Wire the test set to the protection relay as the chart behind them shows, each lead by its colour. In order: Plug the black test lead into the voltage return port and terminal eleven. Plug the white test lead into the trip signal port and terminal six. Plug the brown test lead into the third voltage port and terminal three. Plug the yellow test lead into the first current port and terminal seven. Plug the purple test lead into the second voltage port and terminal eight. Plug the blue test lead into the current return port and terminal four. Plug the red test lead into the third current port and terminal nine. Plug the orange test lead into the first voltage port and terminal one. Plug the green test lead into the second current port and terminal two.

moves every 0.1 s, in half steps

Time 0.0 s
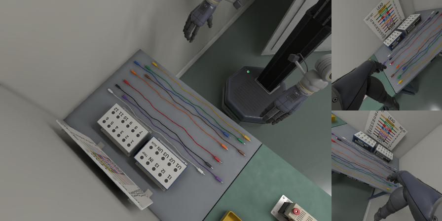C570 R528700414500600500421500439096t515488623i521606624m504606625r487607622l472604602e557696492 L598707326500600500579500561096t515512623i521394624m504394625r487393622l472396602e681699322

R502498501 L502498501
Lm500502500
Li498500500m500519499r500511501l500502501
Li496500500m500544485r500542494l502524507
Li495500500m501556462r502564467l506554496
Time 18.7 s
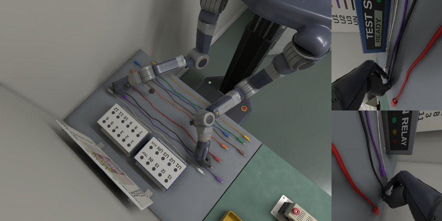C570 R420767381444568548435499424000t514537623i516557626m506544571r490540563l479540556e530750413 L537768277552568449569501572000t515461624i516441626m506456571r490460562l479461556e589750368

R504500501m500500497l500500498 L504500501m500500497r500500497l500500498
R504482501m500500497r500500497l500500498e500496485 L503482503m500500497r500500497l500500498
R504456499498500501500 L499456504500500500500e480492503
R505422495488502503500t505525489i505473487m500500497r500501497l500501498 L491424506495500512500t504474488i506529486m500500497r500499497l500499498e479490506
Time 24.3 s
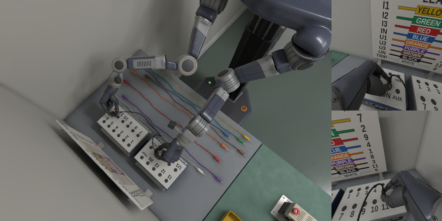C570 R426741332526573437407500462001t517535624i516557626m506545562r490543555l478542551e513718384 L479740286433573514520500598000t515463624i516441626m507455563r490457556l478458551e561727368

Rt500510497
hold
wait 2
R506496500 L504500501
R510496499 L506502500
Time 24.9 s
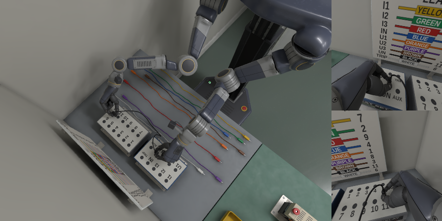C570 R426740332526573437407500462001t516535624i516557626m506545562r490543555l478542551e513718383 L479740286433573514520500598000t515463624i516441626m507455563r490457556l478458551e561728368

R510500499 L506502500
R506504500 L504504501
R504506501 L502506501
R502508501 L501508502
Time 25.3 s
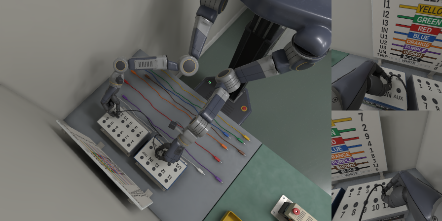C570 R427741332526573437407500462001t516535624i516557626m506545562r490543555l478542551e514719383 L479741286433573514520500598000t515463624i516441626m507455563r490457556l478458551e561728368

R502508501 L502508501
R502506501 L504508501
R504506501 L504508501t502486495
R504506501 L502510501
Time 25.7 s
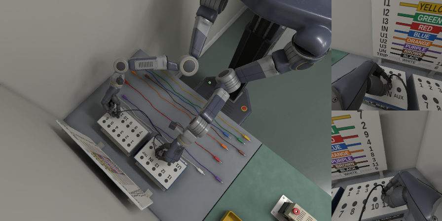C570 R427743333526573437407500462001t516535624i516557626m506545562r490543555l478542551e514719384 L480742287433573514520500598000t516463624i516441626m507455563r490457556l478458551e562729368

Rt500513496i502488496 Lt501483494i503518493
R502504499t501515494i503485494 Lt502481493i504521492
Rt501517493i503483493 Lt502478491i505523490
Rt501519493i503481492 Lt502475489i505526488
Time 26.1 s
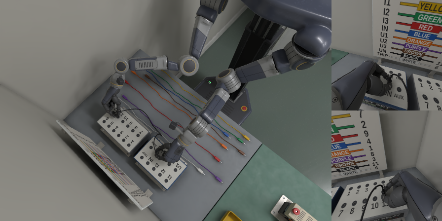C570 R427744333526573437407500462000t516536624i516557626m506545562r490543555l478542551e514720384 L479743287433573514520500598000t516462624i516442626m507455563r490457556l478458551e562729368

Rt502521492i504479491 Lt502473488i505528487
Rt502522491i504478490 Lt502472487i506529486
Rt503526489i505474488 L503506503t503468484i507533482
R504504501501498502500t504535482i507466481r500500501 L503510503498502499500t504464481i508537479
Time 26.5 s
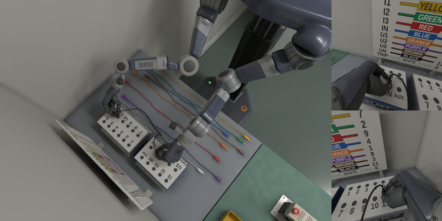C570 R427744333526573437407500462000t516536624i517557626m506545562r490543555l478542551e514720384 L480743287433573514520500598000t516462624i516442626m507455563r490457556l478458551e562729368

R506510500499496504500t504533484i506468482 L501514504496506499500t504463480i508538478
R504514501499494504500t504535482i506466480 L501522504494508500500
R504520501499494504500t505536481i507464479 L501524502494506502500
R504520499499494504500r500500499 L501524504496506499500
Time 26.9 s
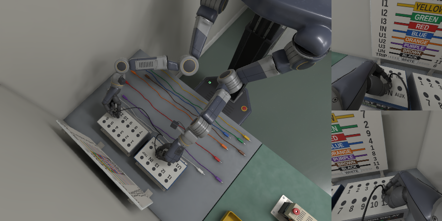C570 R428745333525573436409496459000t516537623i517557626m506545562r490543556l478542551e514721385 L480744287432572513524505597000t517462624i516442626m507455563r490457556l478458551e564731368

R504520499 L501526502
R504520499502496501500 L499526502499504496500
R504522499501496502500 L499530504499506496500
R504528499499494504500 L499538504497508497500
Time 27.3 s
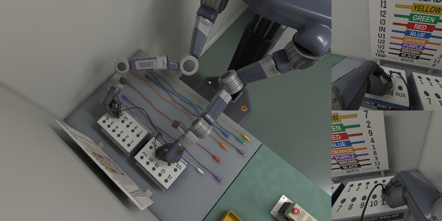C570 R428746333525573436410492457000t517537623i516557626m506545562r490543556l478542551e514722386 L480745287432572513527508596000t519461624i516441626m507455563r490457556l478458551e565732367

R504536499502492506500 L497546505495508497500
R506538498503492503500t503534482i508462478 L497540503497506497500
R505532497 L497526503499504496500
R505530497
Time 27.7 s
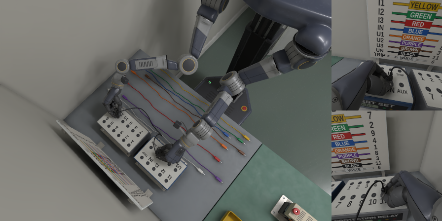C570 R428747333524572435412488454000t520539623i516558626m506545562r490543556l478542551e513723387 L480748287432572512530512595000t522460624i516441626m507455563r490457556l478458551e567734366

R505528497505500497500 L495524503503500495500
R501524498508506490500 L496520501511494495500
R499522498509512485500 L498518499517488494500
R499522498507510488500 L498518499513490493500
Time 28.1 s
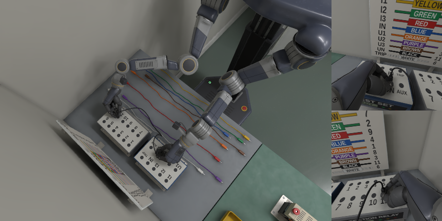C570 R428747333525572436410492457000t520539623i516558626m506545562r490543556l478542551e513722386 L480748287432572513527508596000t522461624i516442626m507455563r490457556l478458551e565733367

hold
hold
L502508499500500500500t499472486i506530485
L504500501t499490497i502511497
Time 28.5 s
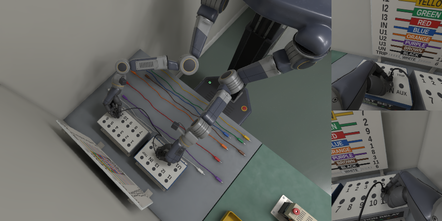C570 R428747333525572435409495459000t520538623i516558626m506545562r490543556l478542551e514722386 L480747287432572513524505597000t521461624i516442626m507455563r490457556l478458551e565733368

L502500501500500500500t500501500i500499500
L501496502499500496500t500502500i500498500
L496482501500498484500t500503499i499497499
L488466501499496473500t500504499i500497499
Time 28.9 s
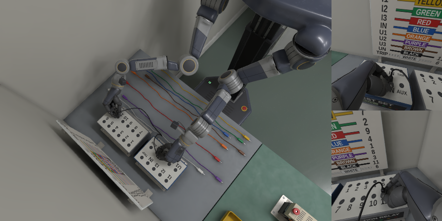C570 R427747333525572435409495459000t520537623i516557626m506545562r490543556l478542551e514722386 L481746287435575512523504597002t521464624i516438626m507455563r490457556l478458551e563731368

L485460500500496467500t497505500i499497499m500501505r500500503l500502504
L487462499500494467500t496504501i500499500m500501504r500501504l500501503e461440485
L494476500499496480500t495503501i500501500m500501508r500502507l501502506
L496492501m500500505r500501504l501500503
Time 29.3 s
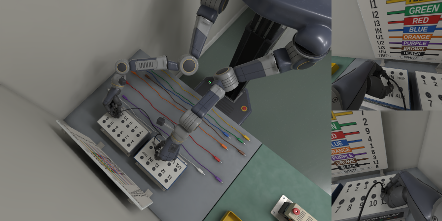C570 R427747333525572435409495459000t520537623i516557626m506545562r490543556l478542551e514722386 L479739287452587510520500598008t518469624i515436626m507456567r490459560l478460555e556720365

Lt498500500r500499503l500500503
Lm500500502r500500502l500500502
Lt499500500m500500502r500500502
hold
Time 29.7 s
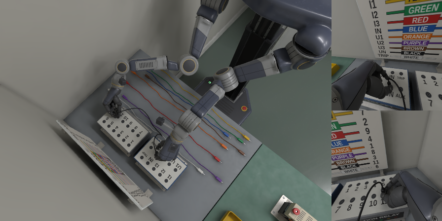C570 R427747333525572435409495459000t520537623i516557626m506545562r490543556l478542551e514722386 L479739287452587510521500598007t516469624i515437626m507456572r490459564l478460558e556720365

L498504499m499500502r500501501l501500501
Lr500501501
L498504499m500500502
Lm500500501r500500501l500501501
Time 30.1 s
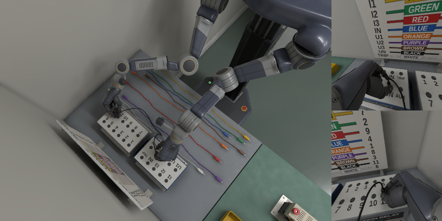C570 R427747333525572435409495459000t520538623i516557626m506545562r490543556l478542551e514722386 L479739287452587510521500598007t515469624i516437626m506456574r490460565l479460559e556720365

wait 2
L498500499t499495500i500505500
L496498499
Lt500495500i501506500
L498502501t501495500i501506500
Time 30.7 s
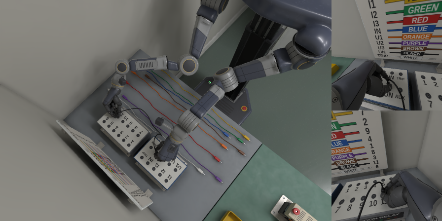C570 R427747333525572435409495459000t520538623i516557626m506545562r490543556l478542551e514722386 L478739287452587510521500598000t515464624i516442626m506456574r490460566l478461560e556720364

L500506500t501495500i501505500
L500512500t500495500i500506500
L500522500t500499499i500503499
L502532499t501486495i503515494m500500499r500500499l501499498
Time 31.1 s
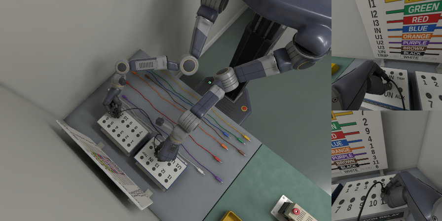C570 R427747333525572435409495459000t520538623i516557626m506545562r490543556l478542551e514722386 L478740286451587509521501598000t516462625i516445626m506456574r490460566l478461560e556721365

L502542501t502475489i505526488m500500497r500500497l501500497
L502550501503500495500t500479492i503521491
L503552503t499479492i502522491m500500497r500500497l500500497
L506546500t500477491i503520491m500500497r500500497
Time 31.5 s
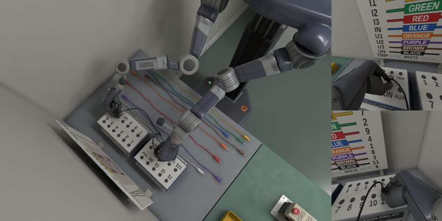C570 R427747333525572435409495459000t520538623i516557626m506545562r490543556l478542551e513722386 L478741286450586508520503598000t518461625i518449625m506456571r490460563l479461557e557722365

Lt499476490i503521490m500500497l500500498
Lt499475489i503522489m500500497r500500497l501499498
L506542500t500474489i504523489m500500497
L506538500t500473488i504523488m500500497r500499498l500499498
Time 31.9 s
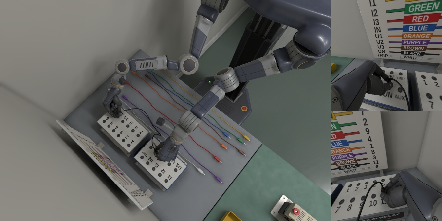C570 R427747333525572435409495459000t520538623i516557626m506545562r490543556l478542551e513722386 L478741286450586508520502598000t518461625i517450625m506456567r490460560l479460554e557722365

L506536500t500472487i504525487r500499498
Lt500471487i504525486m500499498
Lt500471487i505526486r500499498l500499499
Lt500470486i505527485m500499498l500499499
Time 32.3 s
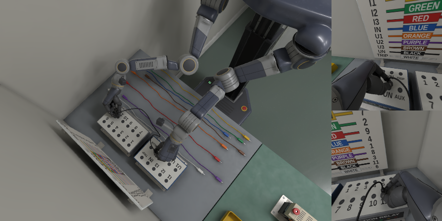C570 R427747333525572435409495459000t520538623i516557626m506545562r490543556l478542551e514722386 L478741286450586508520502598000t520460624i518451625m506455564r490458557l478459552e557722365

hold
Lt499470485i505528484r499499499l500499499
hold
hold
Lr500499499
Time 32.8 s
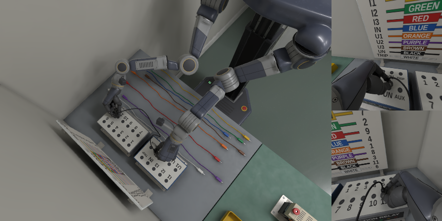C570 R427747333525572435409495459000t520538623i516557626m506545562r490543556l478542551e514722386 L478741286450586508520502598000t520460624i518451625m506455563r490457556l478458551e557722365

Lm500500499
R502518499t500522491i505475489 L504530501503500495500t499471486i505526485m501500500
R502508499502500499500t500504499i501496499 L502514499501500498500t497484493i502513493m500501503r500502502l500500501
R502502499500500500500t500499500i500501500 L500502500500500500500t495501498i499495499m500501508r500501505l501502505
R502502499t500498500i500502500 L500500500t495510500i498486501m500500508r500502509
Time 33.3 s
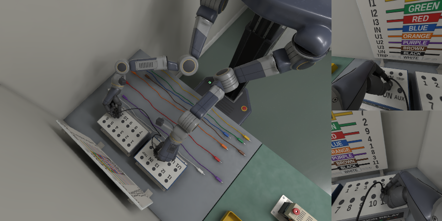C570 R427747333525572435409495459002t520535624i516559626m506545562r490543556l478542551e514722386 L477741286450586508520503598000t519460623i517449624m506456568r490458559l478459554e557722365

R503492503t500498499i500504499e503492495 L504492501t495512500i498484501m500501504
R501470512t499496500i499506500m500500502r500499501l500499501e498486492 L515472500t495513501i498484501m500500502l500500502
R498454517503500505500t497495500r500499502e492484494 L518454499497504497500i499495500m500500502r500500502l500500502
R498452515516496512500t496497501i499503500m500499507r500498506l501498505 L516450500490510486500t499501500i500501500
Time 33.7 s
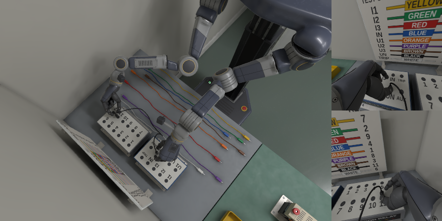C570 R426741335523575438409494459009t518530624i515564626m506545564r490542557l478541552e514720384 L479734286453588507522504597013t514473624i515434625m507456572r490459565l478460557e556721365

R499456513526492520500m500499504r500499504l501499504 L514458498484514477500t501498500m500500502l500500502
R497458513529492523500i500499500m500499507r500497505l501499506 L515462496481516474500
R496460516528492522500t499500500m500500505r500498503 L519462495483516474500m500500502
R496460518528492522500i500499500m500500505r500499503l500499504 L523464494483516474500l501501501
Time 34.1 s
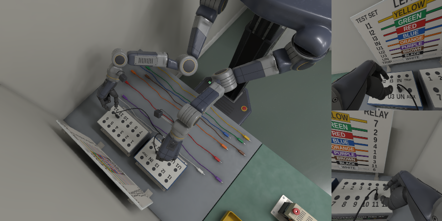C570 R425733339513589457413489451009t516530624i515564626m506543572r490539563l479539558e512717384 L483726284471596499535511593009t515470624i515436625m507456574r490459566l478460559e554716362

R495462522528492522500l500500502 L525466493481516476500
R494466524530490521500m500500502r500501502 L531470492481516476500
R494468526528490522500 L535476491483516474500e498492492
R493474527529492523500 L539480490483514474500
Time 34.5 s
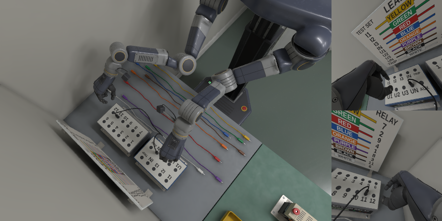C570 R422726345499598478419486443009t516530624i515564626m507543574r490540565l478539559e510715384 L491720282490599488549515586009t515471624i515436625m507456575r490459566l479461560e554714360

R491480529529492523500r500500501 L541486489481516476500
R490486534528492522500e495500503 L544494486481516476500
R489492536528492522500 L548500485483516474500
R489500536528492522500 L552508484483516474500
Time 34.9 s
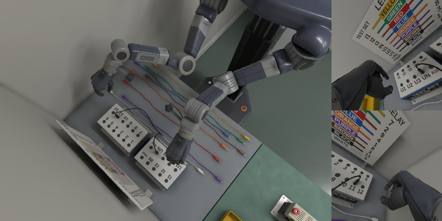C570 R419723353483599500425487435009t516530624i515564626m507543574r490540566l478539559e509716385 L501719278507596474562516577009t515471624i515436625m507456575r490459566l479461560e555717359

R489508538528492522500 L551516482481514476500
R489516538528490522500 L552524484481514476500
R487524538529492523500 L554532484483516474500
R487534538529492523500 L552542484483516474500
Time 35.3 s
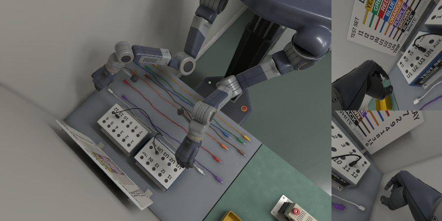C570 R415727362466592519432490428009t516530624i515564626m507543574r490540566l478539559e510723389 L513725274522589460574512567009t515471624i515436625m507456575r490459566l479461560e561726358

R489542536528492522500 L550552485483516475500
R490552534528492522500 L548562485483516475500
R492564531528492522500 L542570487481516474500e549552514
R493574527529492523500 L537578490481516474500
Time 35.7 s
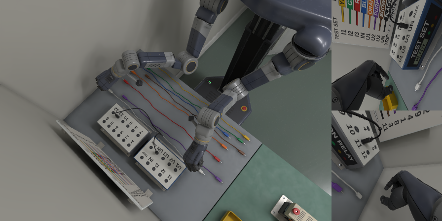C570 R411740370450579536438496422009t516530624i515564626m507543574r490540566l478539559e514734397 L523739270532577445583505556009t515471624i515436625m507456575r490459566l479461560e571738360

R493580522526492520500 L531584494484514477500
R498580515520494513500 L523582494488510485500
R500570508513496509500 L514572496493506489500
R501554504 L508556498
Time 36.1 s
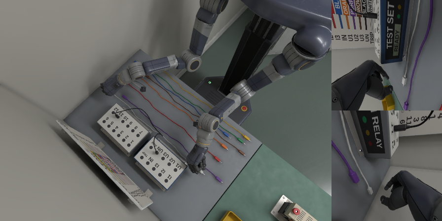C570 R410756373441568543441501419009t516530624i515564626m507543574r490540566l478539559e519743405 L527756269536568437587500549009t515471624i515436625m507456575r490459566l479461560e583747363

R501536504501500502500e509506504 L504536501
hold
R504502499
hold
hold
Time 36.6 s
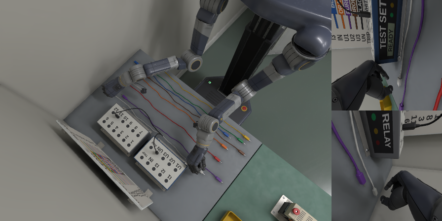C570 R410759373441568543441500419009t516530624i515564626m507543574r490540566l478539559e521744406 L527759269536568437587500550009t515471624i515436625m507456575r490459566l479461560e585748363

L502500499
hold
L505512503498512501500
L508526506498528501500
L510532506501524502500
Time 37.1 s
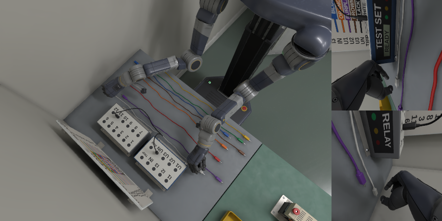C570 R410760373441568543441500419009t516530624i515564626m507543574r490540566l478539559e521744406 L527762269530568433591500541009t515470624i515436625m507456575r490459566l479461560e589750364

L507530502
L503522503
L503512505
L506504509
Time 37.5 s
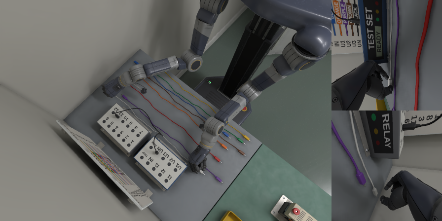C570 R410759373441568543441500419009t516530624i515564626m507543574r490540566l478539559e521744406 L528767270527568432593500537009t515471624i515436625m507456575r490459566l479461560e592752365

L511500510
L513498511
L513498511
L508492506
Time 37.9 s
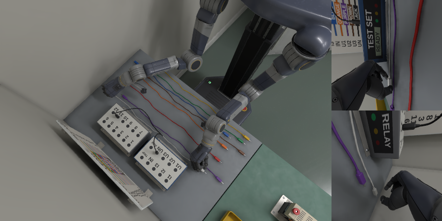C570 R410759373441568543441500419009t516530624i515564626m507543574r490540566l478539559e521744406 L530767272526568432593501537009t515470624i515436625m507456575r490459566l479461560e595753366

L501484502
L498482501500492500500
L500486500500484500500
L500490500500480500500
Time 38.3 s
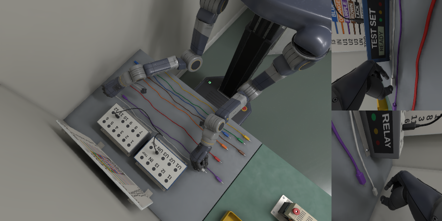C570 R410759373441568543441500419009t516530624i515564626m507543574r490540566l478539559e521744406 L530764272530568434591501542009t515470624i515436625m507456575r490459566l479461560e592752366

L500490500500478500500
L498490501500478500500
L499492502500480500500
L501490502498480501500
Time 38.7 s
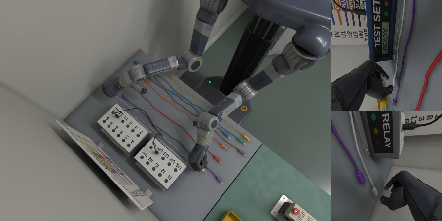C570 R410759373441568543441500419009t516530624i515564626m507543574r490540566l478539559e521744406 L530763272541568440583500556009t515470624i515436625m507456575r490459566l479461560e587749365

L500490500498478501500
L500490500500478500500
L500490500500478500500
L500490500500480500500e466478496
